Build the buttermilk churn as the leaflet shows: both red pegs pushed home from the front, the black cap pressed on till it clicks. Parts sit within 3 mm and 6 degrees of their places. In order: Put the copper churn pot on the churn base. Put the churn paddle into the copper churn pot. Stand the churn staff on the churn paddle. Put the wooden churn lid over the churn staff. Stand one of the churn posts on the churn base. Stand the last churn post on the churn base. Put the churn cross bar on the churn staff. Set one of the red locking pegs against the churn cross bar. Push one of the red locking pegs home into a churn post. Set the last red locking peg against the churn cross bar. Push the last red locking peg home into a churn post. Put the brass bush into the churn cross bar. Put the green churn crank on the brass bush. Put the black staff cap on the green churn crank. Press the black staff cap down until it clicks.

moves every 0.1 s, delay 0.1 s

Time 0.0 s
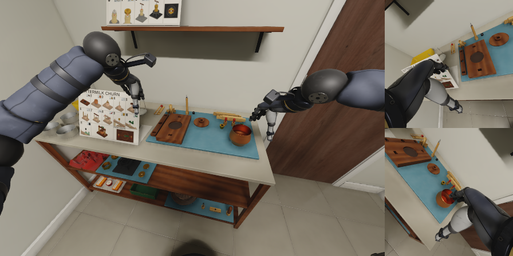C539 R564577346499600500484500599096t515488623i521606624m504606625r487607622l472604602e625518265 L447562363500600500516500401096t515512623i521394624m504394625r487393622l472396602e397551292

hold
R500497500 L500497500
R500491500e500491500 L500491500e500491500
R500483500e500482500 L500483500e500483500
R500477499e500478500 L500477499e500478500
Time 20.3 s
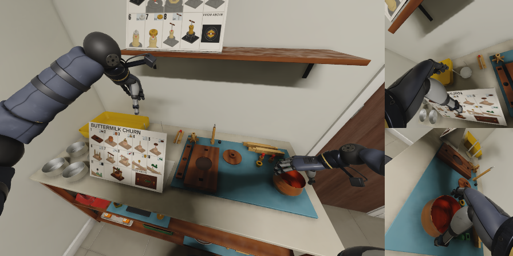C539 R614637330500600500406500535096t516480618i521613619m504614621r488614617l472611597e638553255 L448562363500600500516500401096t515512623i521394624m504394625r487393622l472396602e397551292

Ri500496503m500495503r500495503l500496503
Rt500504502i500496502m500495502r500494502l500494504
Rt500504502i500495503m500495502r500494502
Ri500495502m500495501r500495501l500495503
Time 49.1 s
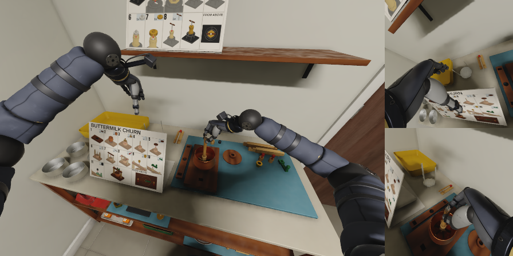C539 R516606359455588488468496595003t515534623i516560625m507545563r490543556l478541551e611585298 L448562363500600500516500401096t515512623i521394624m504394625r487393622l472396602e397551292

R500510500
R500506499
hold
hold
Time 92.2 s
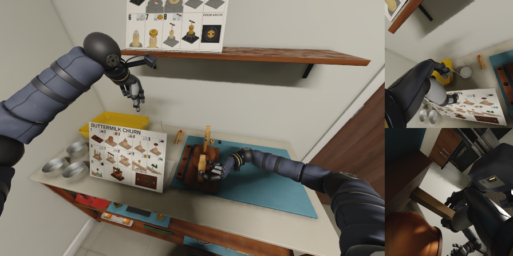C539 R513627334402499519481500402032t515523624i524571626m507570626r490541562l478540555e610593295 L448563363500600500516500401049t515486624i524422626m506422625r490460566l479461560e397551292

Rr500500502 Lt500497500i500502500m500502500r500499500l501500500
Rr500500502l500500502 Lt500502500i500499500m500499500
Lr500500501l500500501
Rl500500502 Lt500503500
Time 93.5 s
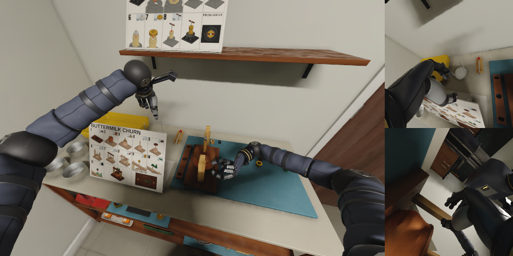C539 R526627336401507508493511401032t515523624i523570626m507570626r490540566l479539560e613588295 L461579372505600502538500407046t515484624i524423625m506423625r490460566l478461560e409559299

R522499512509488489500 L531540518502484496500e536514512
R522499511509488490500 L530539517502484496500
R522499512510488490500 L527537516502484496500
R522498512510488489500 L522535512502484496500
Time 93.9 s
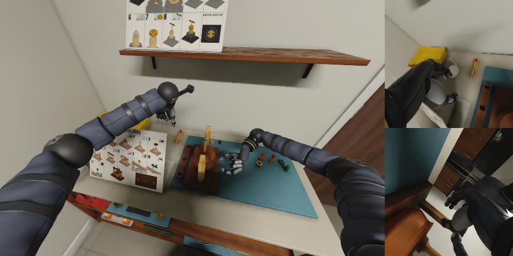C539 R535627340402521494511524403032t515523624i523570626m507570626r490540566l479539560e610583301 L473595380510599505557499418046t515484624i524423625m506423625r490460566l478461560e425566305

R521498512510489489500 L518531508502483496500
R521498511510489489500 L513528504501482496500e527509501
R521499511510488489500 L510526501501482495500e520502501
R521499511510488489500e495485509 L507524499502482495500e515498501
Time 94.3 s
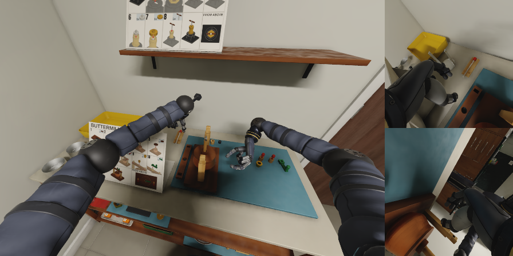C539 R547627346410540481534536413032t515523624i523570626m507570626r490540566l479539560e607577305 L483611385515598511578495437046t515484624i524423625m506423625r490460566l478461560e439572306

R521499511510488489500 L505522498502482496500e515497501
R521498511510489489500 L505522497501482495500e516499500
R521498510510489490500 L505523497501482495500
R521499511510488490500 L502527494501485496500
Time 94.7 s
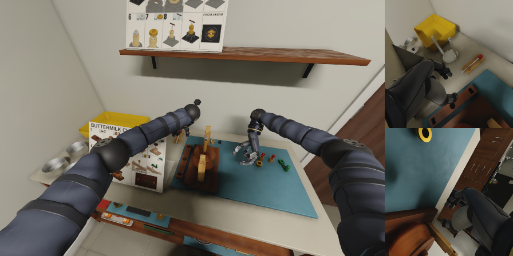C539 R557627350422557473555541427032t515523624i523570626m507570626r490540566l479539560e605572308 L486622385518597518592490461046t515484624i524423625m506423625r490460566l478461560e446571306

R521499511510488489500 L499531489501490498500
R520499510510489489500 L494535485501495499500
R520499510510489489500 L490536481500498499500
R521499510510488489500 L489531480e479518495
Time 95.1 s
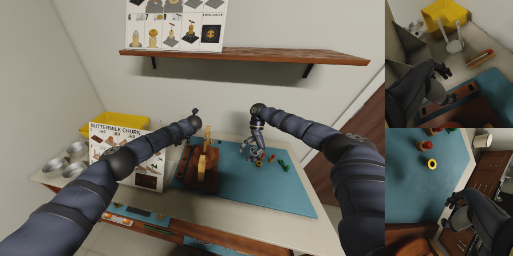C539 R566628355437572471573541445032t515523624i523570626m507570626r490540566l479539560e605567309 L486635381518596523596487476046t515484624i524423625m506423625r490460566l478461560e447579304

R521498510510488489500 L490525481e481517494
R521499509510489489500 L492520483
R521499509510489490500 L493516485
R521500509510489490500 L495509491
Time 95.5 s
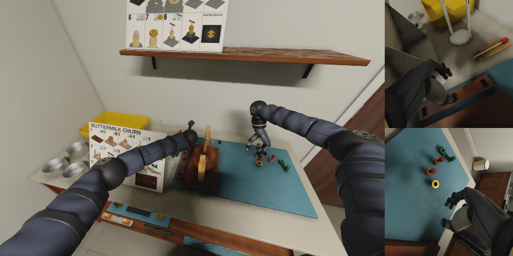C539 R577628360455585473587535466032t515523624i523570626m507570626r490540566l479539560e607564309 L482647372519596522596486477046t515484624i524423625m506423625r490460566l478461560e439587302

R521500510510489489500
R521500510510488489500
R521500509510488489500
R521500509510489489500
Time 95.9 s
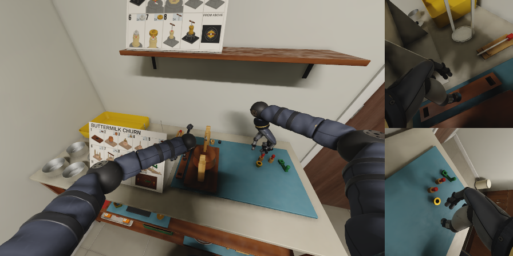C539 R587628365474595481596524487032t515523624i523570626m507570626r490540566l479539560e610562306 L480650370519596522596486477046t515484624i524423625m506423625r490460566l478461560e437589301

R520500509510489490500
R520500508510489490500
R519500507509489490500e510495490
R515500506507492493500
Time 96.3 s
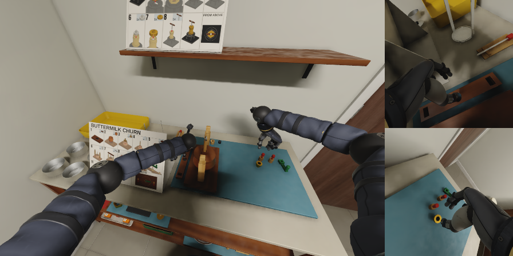C539 R597629369491599493599509506032t515523624i523570626m507570626r490540566l479539560e614561302 L480650370519596522596486477046t515484624i524423625m506423625r490460566l478461560e437589301

R510500504505495495500
R505500502503497497500
hold
hold
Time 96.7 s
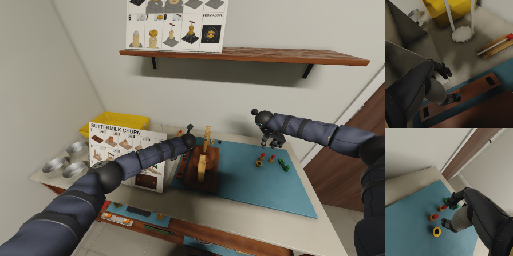C539 R602629372500600500599500516032t515523624i523570626m507570626r490540566l479539560e617561300 L480650370519596522596486477046t515484624i524423625m506423625r490460566l478461560e437589301

hold
L500505499
L500510499
L500512500
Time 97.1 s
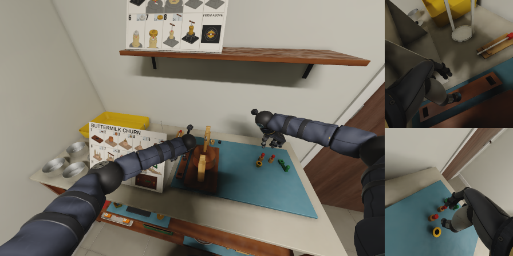C539 R602629372500600500599500516032t515523624i523570626m507570626r490540566l479539560e617561300 L480651370519596522596486477046t515484624i524423625m506423625r490460566l478461560e437589301

L500511500
L501510500
L500509500
L496505500
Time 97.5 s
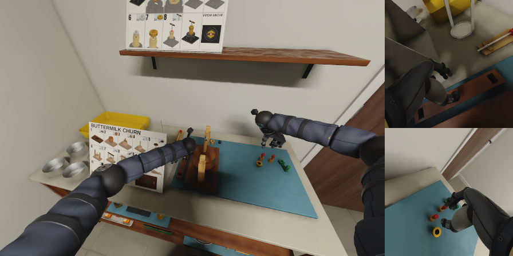C539 R602629372500600500599500516032t515523624i523570626m507570626r490540566l479539560e617561300 L481656370519596522596486477046t515484624i524423625m506423625r490460566l478461560e438592300

L493502501
L491500502
L490499502
L490499502
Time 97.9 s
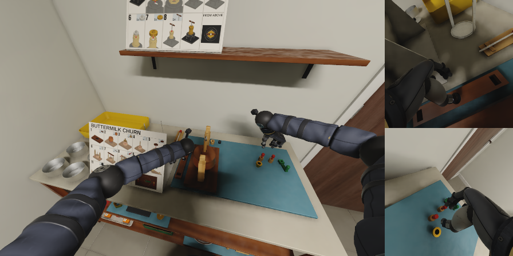C539 R602629372500600500599500516032t515523624i523570626m507570626r490540566l479539560e617561300 L478657371519596522596486477047t515485624i524423625m506423625r490460566l478461560e437592299

L491499502
L496494501t500498500
L500489500
L503488499
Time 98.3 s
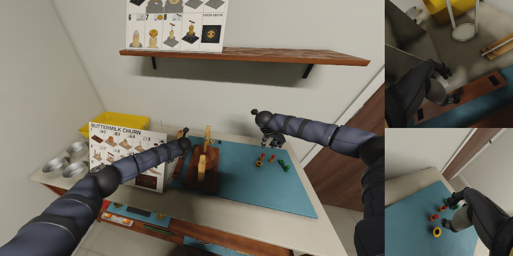C539 R602629372500600500599500516032t515523624i523570626m507570626r490540566l479539560e617561300 L475656371519596522596486477046t515484624i524423625m506423625r490460566l478461560e434592299

L505489498t499500500
L510492497t500501500e505494504
L515495497
L517498497
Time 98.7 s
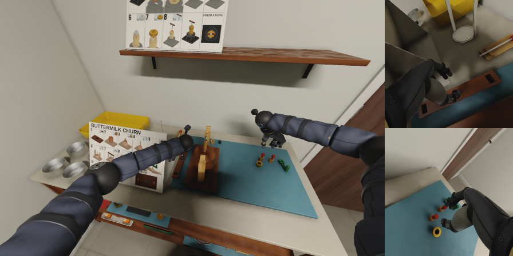C539 R602629372500600500599500516032t515523624i523570626m507570626r490540566l479539560e617560300 L478651370519596522596486477046t515483624i524423625m506423625r490460566l478461560e435590300

L515499496
L508500497
L502500499
hold
